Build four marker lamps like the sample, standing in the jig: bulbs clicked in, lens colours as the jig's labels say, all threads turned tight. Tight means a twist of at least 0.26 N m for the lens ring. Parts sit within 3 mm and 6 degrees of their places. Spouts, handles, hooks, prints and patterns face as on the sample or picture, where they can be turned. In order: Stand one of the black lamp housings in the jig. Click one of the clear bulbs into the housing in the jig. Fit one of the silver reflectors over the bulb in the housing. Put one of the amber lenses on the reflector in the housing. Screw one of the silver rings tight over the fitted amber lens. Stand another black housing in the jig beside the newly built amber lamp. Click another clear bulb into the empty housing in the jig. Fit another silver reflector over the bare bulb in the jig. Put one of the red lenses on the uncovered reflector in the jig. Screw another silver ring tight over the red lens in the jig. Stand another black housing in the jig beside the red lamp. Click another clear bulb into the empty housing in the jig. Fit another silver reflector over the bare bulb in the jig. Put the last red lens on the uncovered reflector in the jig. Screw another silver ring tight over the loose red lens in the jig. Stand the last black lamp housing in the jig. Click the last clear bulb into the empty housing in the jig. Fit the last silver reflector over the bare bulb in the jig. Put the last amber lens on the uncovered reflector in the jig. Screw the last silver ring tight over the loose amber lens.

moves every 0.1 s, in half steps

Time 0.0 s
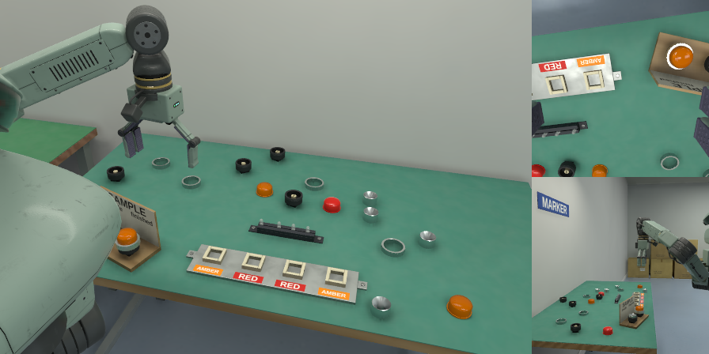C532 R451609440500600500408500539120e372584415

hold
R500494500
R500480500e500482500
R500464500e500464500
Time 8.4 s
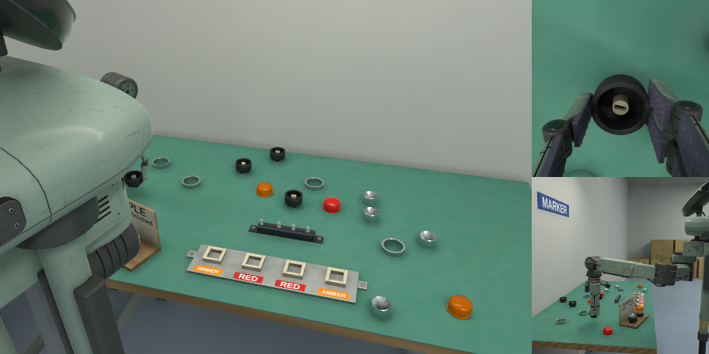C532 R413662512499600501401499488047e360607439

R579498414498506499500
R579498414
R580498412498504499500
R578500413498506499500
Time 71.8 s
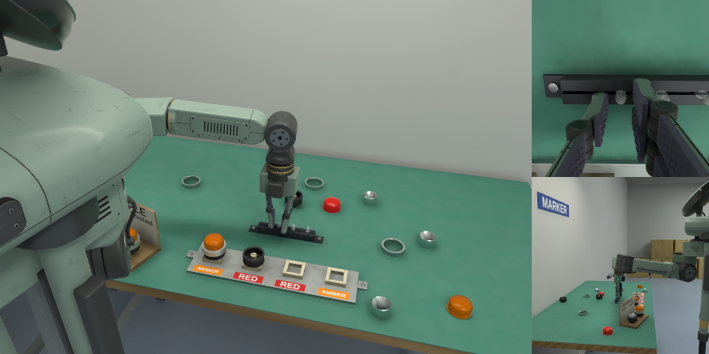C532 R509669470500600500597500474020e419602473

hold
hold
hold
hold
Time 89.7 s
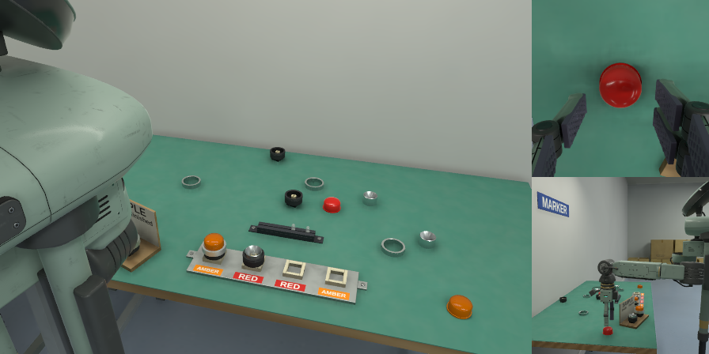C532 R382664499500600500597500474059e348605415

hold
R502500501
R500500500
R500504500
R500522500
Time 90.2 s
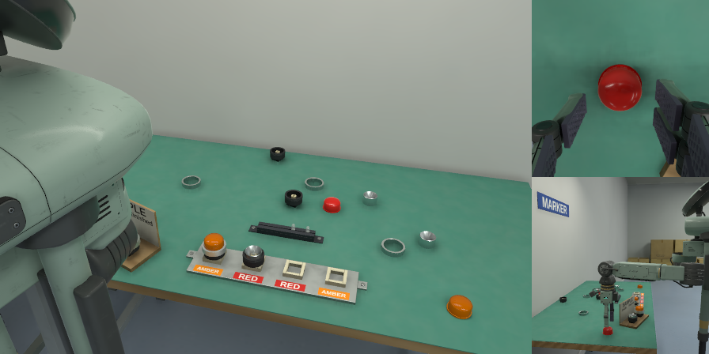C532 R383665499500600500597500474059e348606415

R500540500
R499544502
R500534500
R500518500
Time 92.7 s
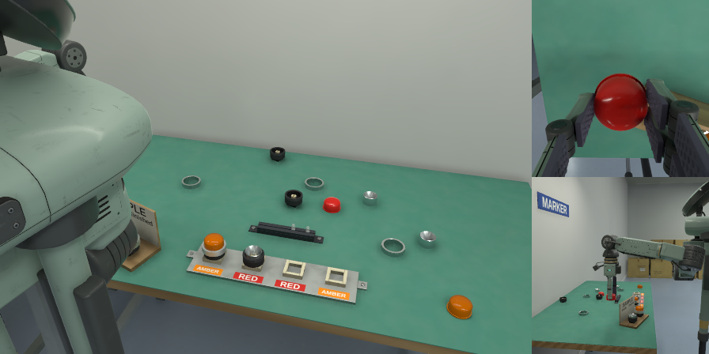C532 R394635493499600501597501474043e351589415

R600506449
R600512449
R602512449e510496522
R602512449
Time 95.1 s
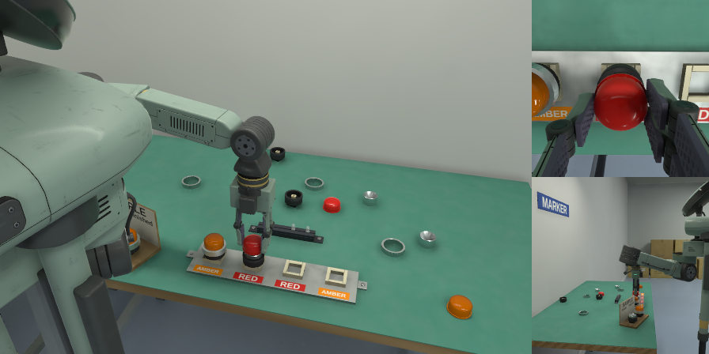C532 R494660442500600500597500474043e408591468

hold
R501510503
R501518503
R500522500
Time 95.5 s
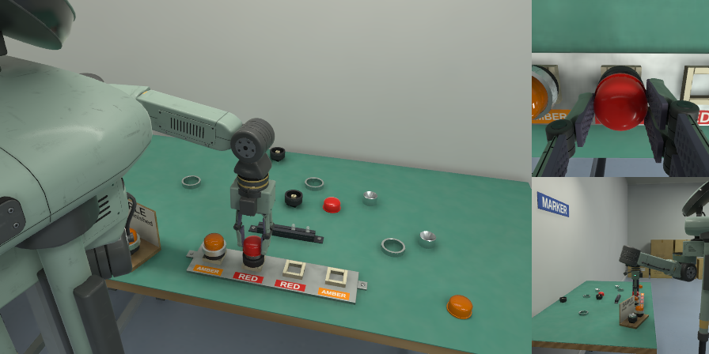C532 R494661442500600500597500474043e408592468

R501518498
hold
hold
hold
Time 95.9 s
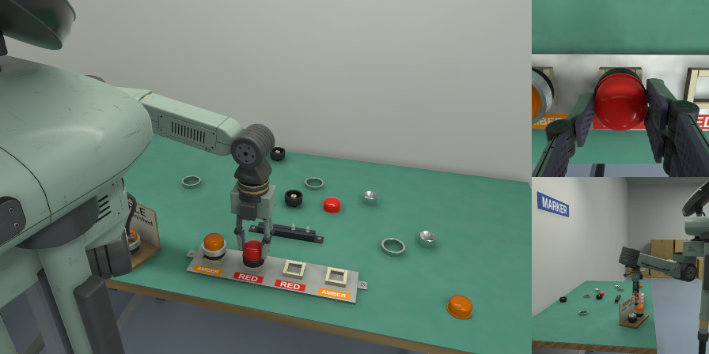C532 R494664442500600500597500474043e409593469

R497500501500500500525
hold
R500500500
hold
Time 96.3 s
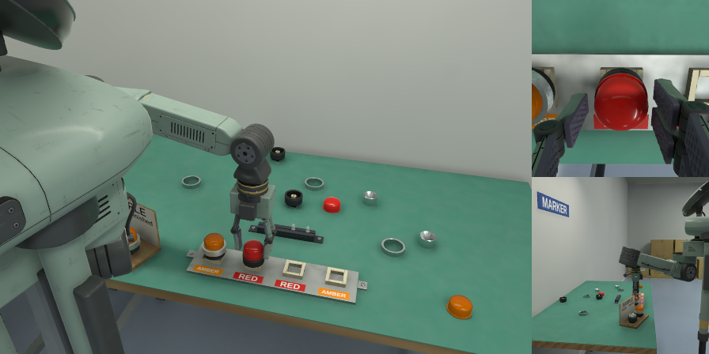C532 R494664442500600500597500474060e408593469

hold
hold
R500488500
R500464500
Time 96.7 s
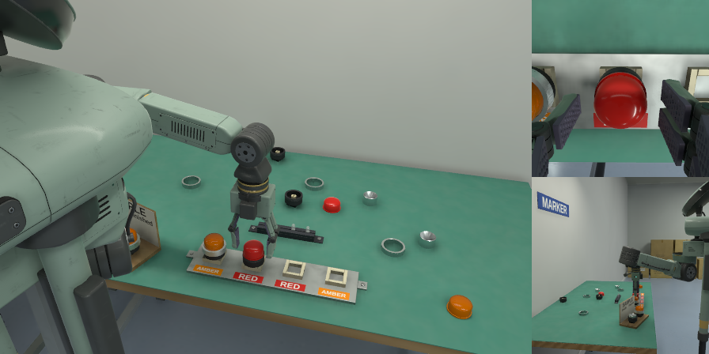C532 R494662442500600500597500474068e408592469

R491450516500496500500
R479452541500490500500
R463470567500484500500
R456490584500482500500e437514480
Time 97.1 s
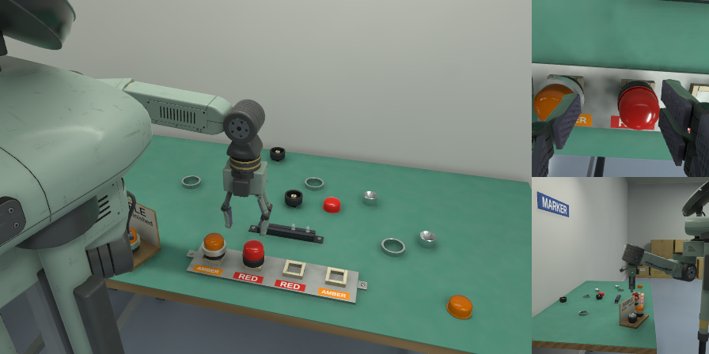C532 R489654451500600500598500482068e401589465

R451504592500482500500
R449510596500482500500
R449510596500480500500
R449510596500480500500
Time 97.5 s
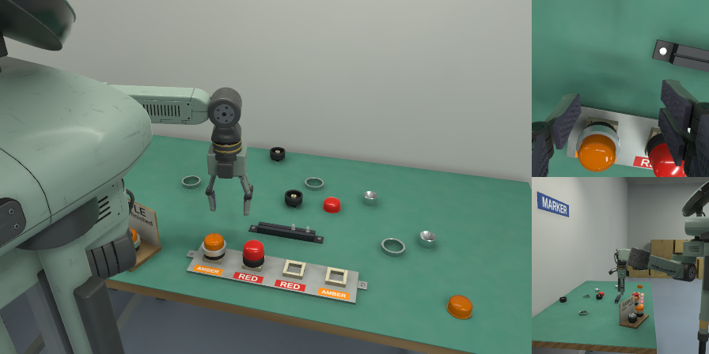C532 R479656471500600499600499495068e390593461

R448512598502480501500
R450512594502482501500
R449512596502482501500
R449510596502482501500
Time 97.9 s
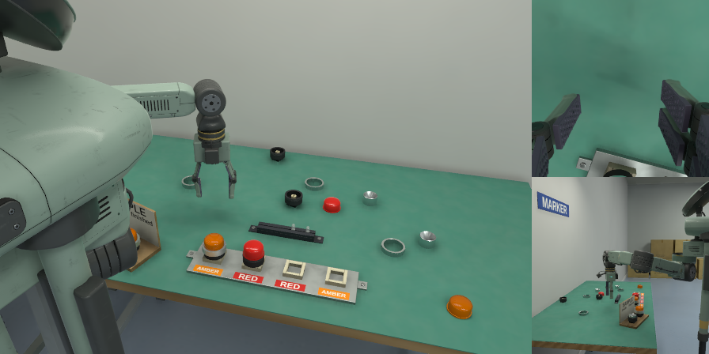C532 R468658490500600499600500509068e384596458

R448510598502480501500
R452510595502480501500
R449510596502480501500
R451510596502482501500
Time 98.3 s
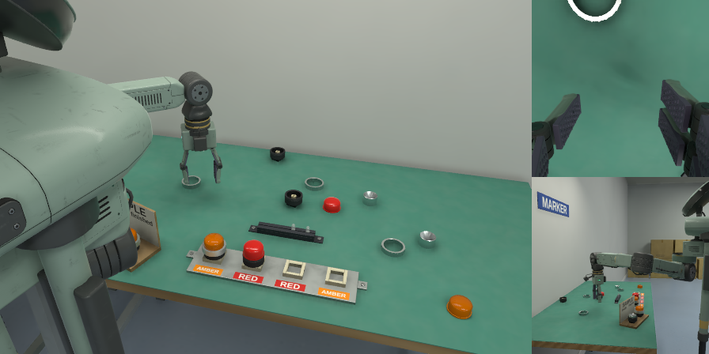C532 R458660510500600499597500522068e383598458

R452514595502482501500e514522514
R453522591502482501500
R463530573502486501500
R475536548502490501500
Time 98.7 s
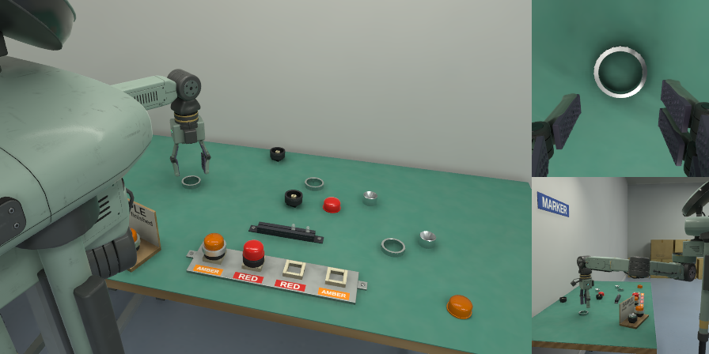C532 R449665527500600499594500533068e386603461

R489530526
hold
R501502503
hold
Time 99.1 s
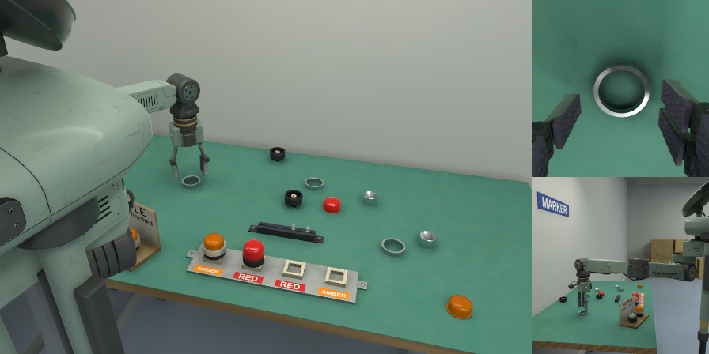C532 R448668529500600500594500534068e387605462

hold
R501518503
R500534504
R501538503
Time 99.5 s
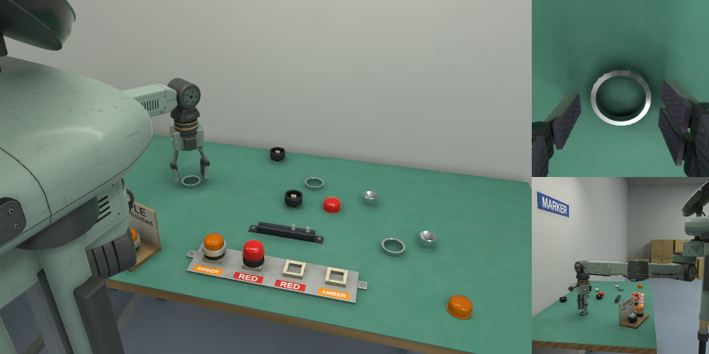C532 R448672529500600500594500534068e387606463

R502528501
R500514500
hold
R500500500
hold
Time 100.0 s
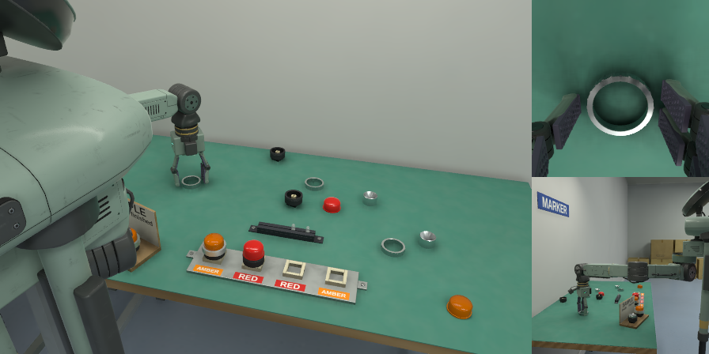C532 R448675529500600500594500534068e387608463

R500500500500500500478
hold
hold
hold
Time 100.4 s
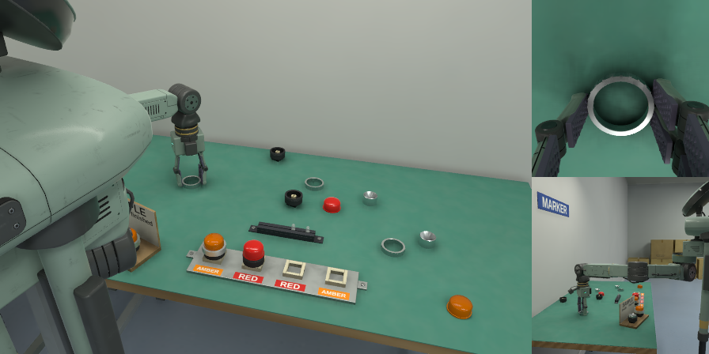C532 R448675529500600500594500534054e387608463

hold
hold
R500500500500500500492
hold
R500496500
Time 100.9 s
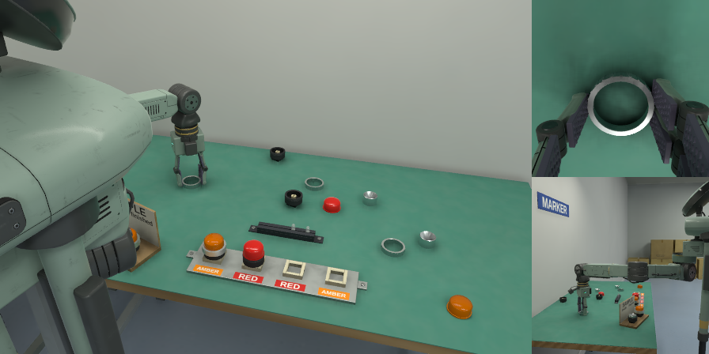C532 R448675529500600500594500534053e387608463

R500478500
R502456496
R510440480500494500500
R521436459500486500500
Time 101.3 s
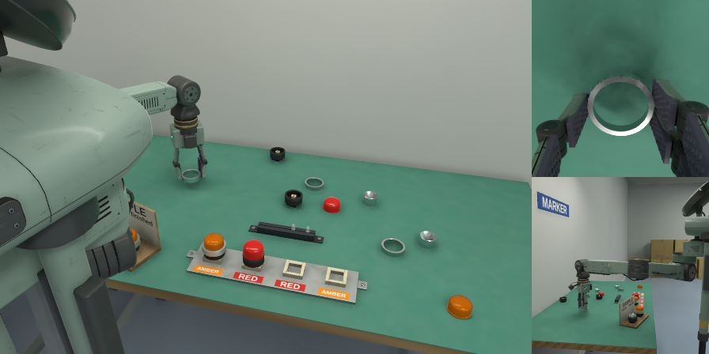C532 R448668528500600500593500536053e387604462

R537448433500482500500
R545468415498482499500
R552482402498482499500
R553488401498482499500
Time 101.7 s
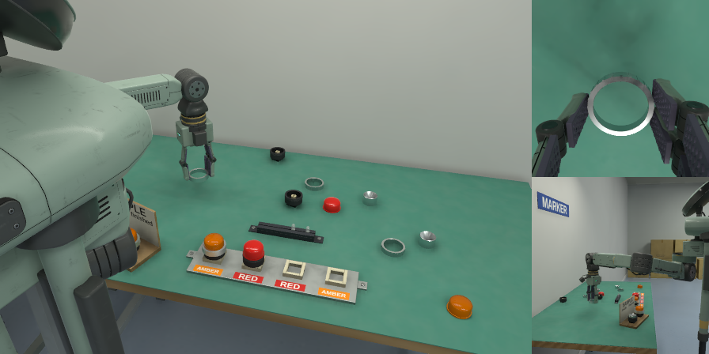C532 R457660512500600501588500547054e384598459

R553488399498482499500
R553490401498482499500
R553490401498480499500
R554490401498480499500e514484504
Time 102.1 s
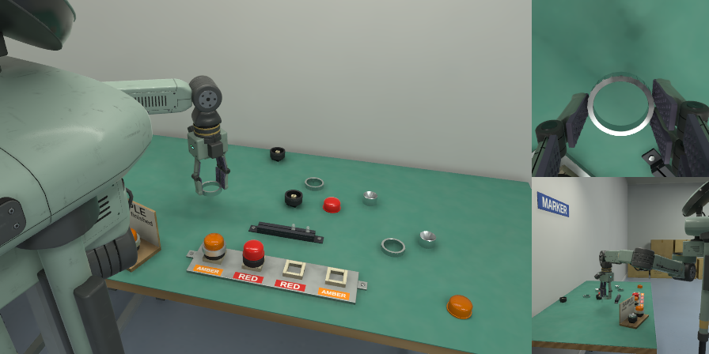C532 R468657492500600501581500558054e384593457

R554490401498482499500
R555490400498482499500
R553488401498482499500
R553488401498482499500
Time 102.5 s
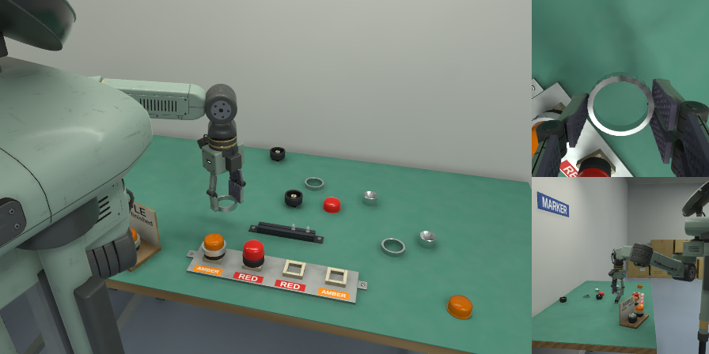C532 R478655472500600501573500569053e389588459

R552490402498482499500e546478515
R554492401498480499500e553506529
R551498404498482499500e557510530
R547506414498484499500e562498524
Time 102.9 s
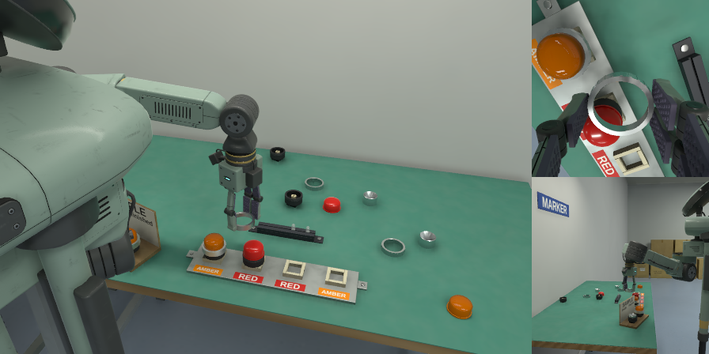C532 R489654452500600500563500578053e400586463

R534518434498488499500e555492514
R522528457498492499500e538502512
R510522482
R504510495
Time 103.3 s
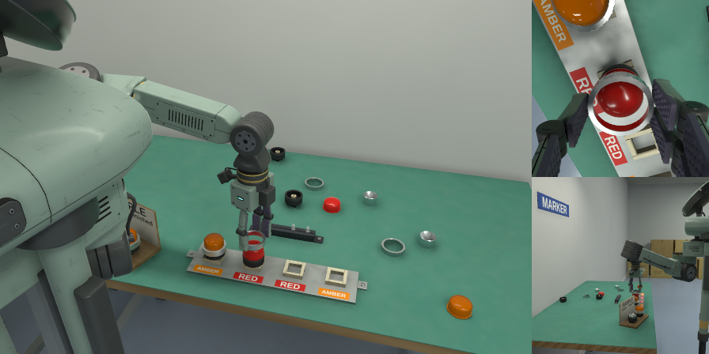C532 R494658442500600500558500581053e408585466

R500500500500500500500
R500500500
R500502500
R500510500
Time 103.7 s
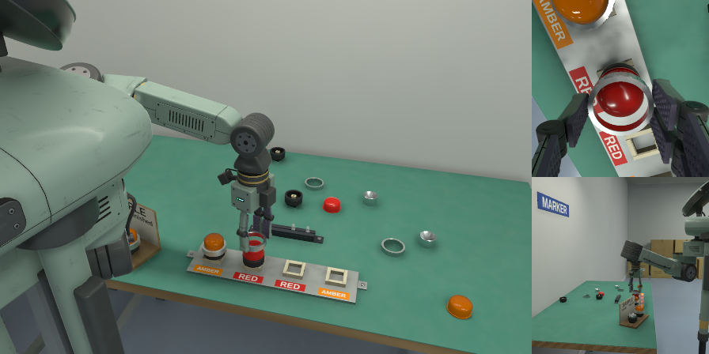C532 R494658442500600500558500581053e408585466

R498518499
R498528499
R500534500
R500532500
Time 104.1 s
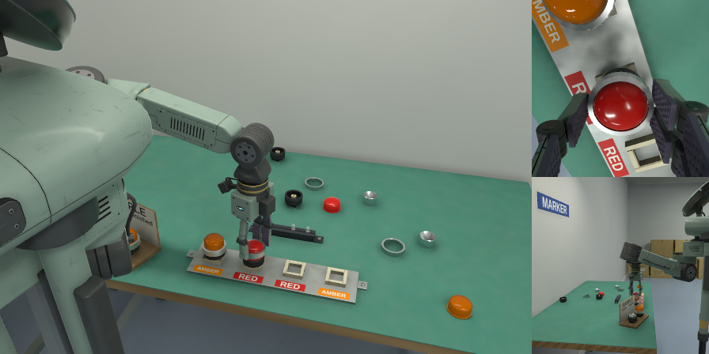C532 R494664442500600500558500581053e409587467

R500522500500508500500
R500512500500546500500
R500504500500588500500
R500504500500614500500
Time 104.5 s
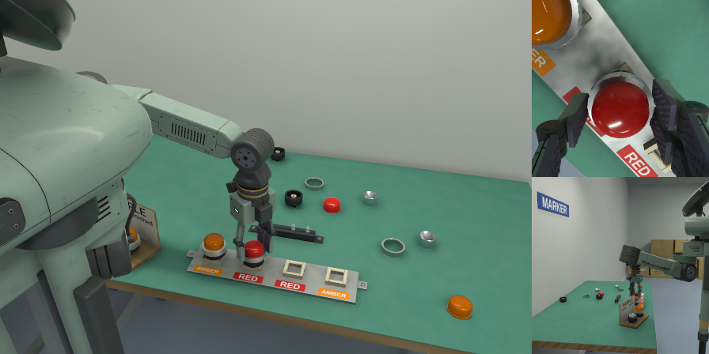C532 R494666442500600500585500552053e409591468

R500504500500618500500e495538511
R500504500500620500500
R500504500500618500500
R498504499500618500500
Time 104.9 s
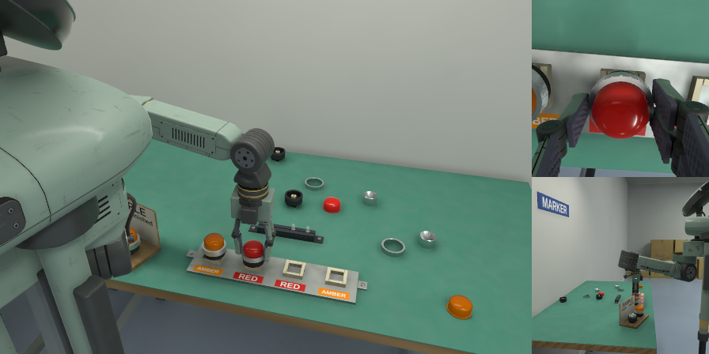C532 R494666442500600500596500472053e409597470

R498504499500618500500e502534505
R498504499499620502500
R498504499499622502500
R498504499499622502500
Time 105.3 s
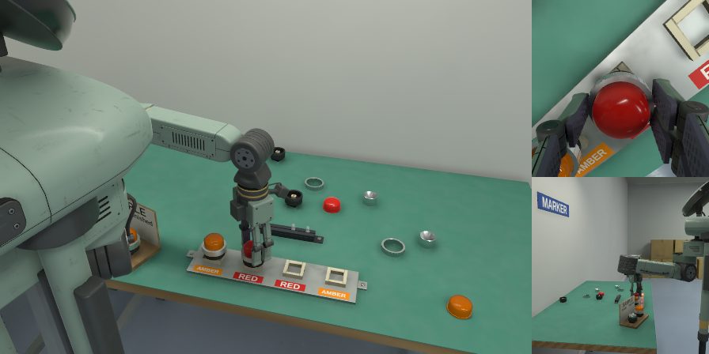C532 R494666442500600501544500410053e409603471

R498504499499620502500
R498504499499620502500
R498504499499618502500e500528504
R498504499499622502500
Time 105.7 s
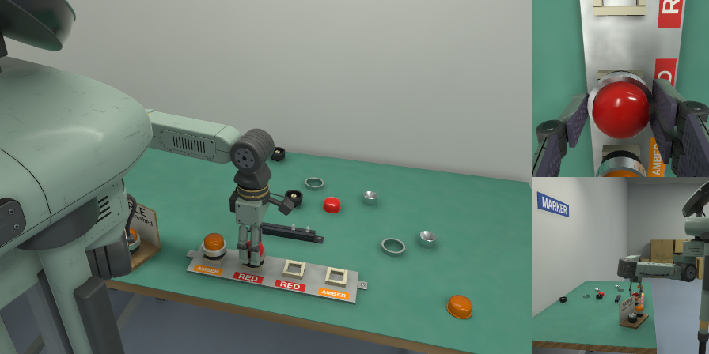C532 R494666442500600500463500407053e409607472

R498504499499620502500
R498504499499620502500
R498504499500618500500
R498504499500618500500
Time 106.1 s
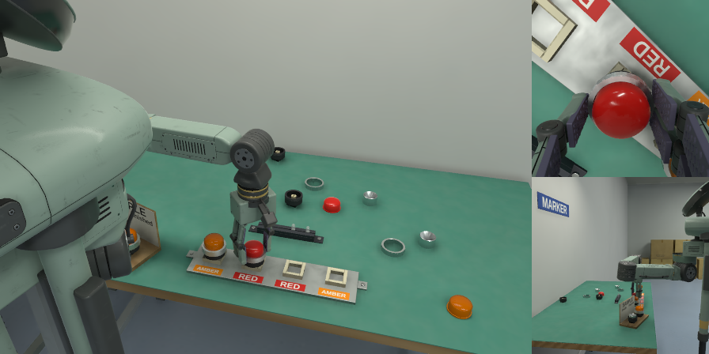C532 R494666442501600500407501464053e409611472

R497504501499620502500e501528503
R497504501499620502500
R497504501499622502500
R498504499500620500500
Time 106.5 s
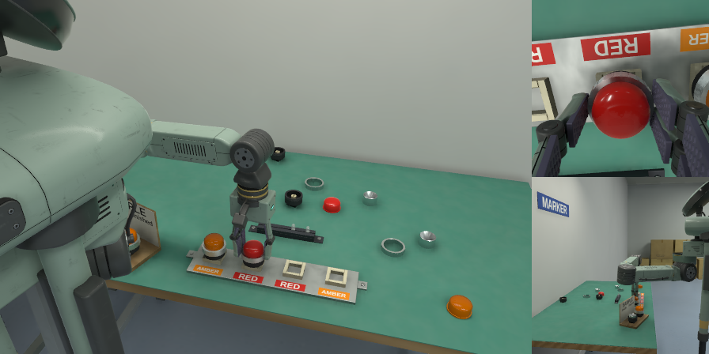C532 R494666442500600500411500546053e410616472

R498504499500622500500
R497504501500620500500
R499504502502620501500
R499504502502618501500
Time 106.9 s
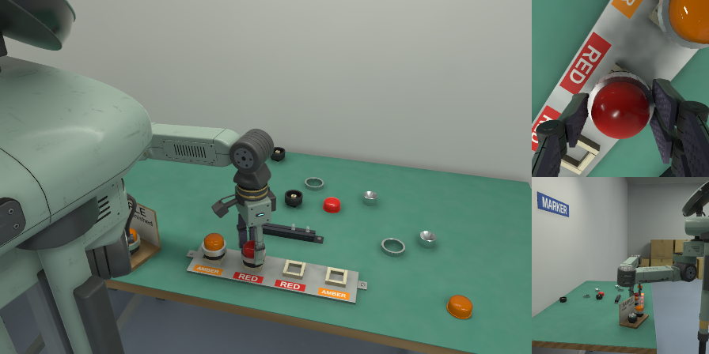C532 R494666442500600500474500596053e410618472

R500504500500612500500e504516500
R500504500500574500500
R500504500500532500500
hold
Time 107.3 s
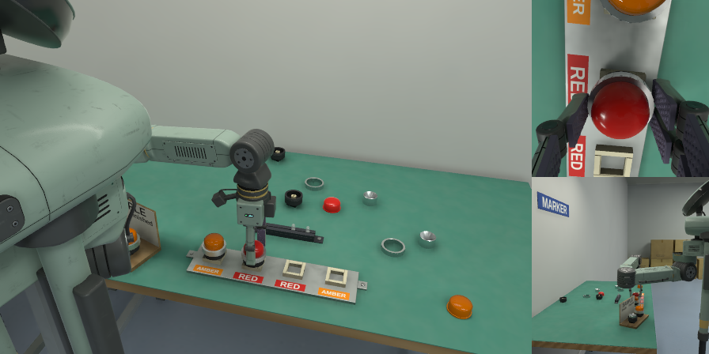C532 R494666442500600500517500599053e410620472

hold
R500502500500500500510
R500500500500492500500
R500498500500454500500
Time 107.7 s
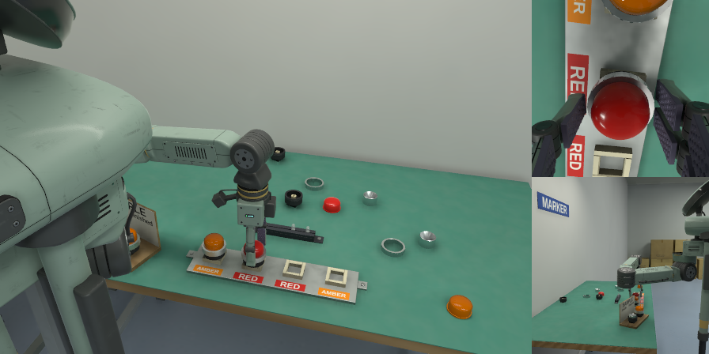C532 R494667442500600500513500599063e410620472

R500498500500412500500
R500500500500386500500
R500500500500382500500e500488500
R500500500500382500500
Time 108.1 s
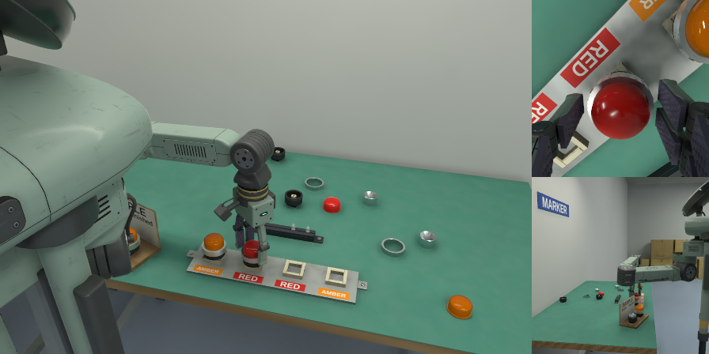C532 R494666442500600500440500580063e410617472

R500500500500382500500
R499500502500380500500
R500500500500382500500e496488500
R500500500500380500500
